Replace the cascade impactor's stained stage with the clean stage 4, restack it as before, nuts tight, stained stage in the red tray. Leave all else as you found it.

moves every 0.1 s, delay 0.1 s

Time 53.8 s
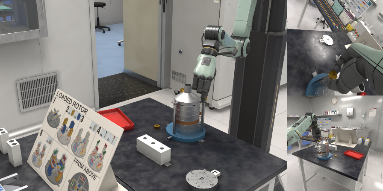C522 R561639591492600503465500406017t519531649i520581650m508553590r487548580e616612686

R512500482
R498500477
R487500497
R481500518
R473498510
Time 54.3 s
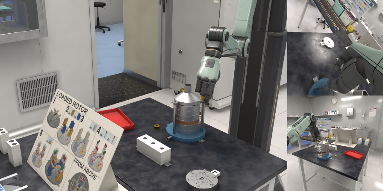C522 R563639586492600503465500406016t523532649i520581650m508553590r487548580e615611683

R468497496t493500500
R484498514t491507498
R507500540t494514498
R520502525t500505499
R522502494t502500500
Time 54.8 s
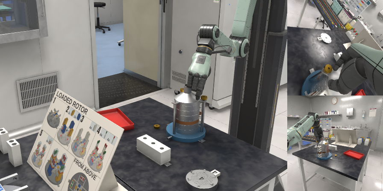C522 R557638596492600502465499406016t517532648i520581650m508553590r487548580e615612688

R528503493
R535504505i501494499
R518503488i501490499
R492499460i501491499
R479498473i500499500
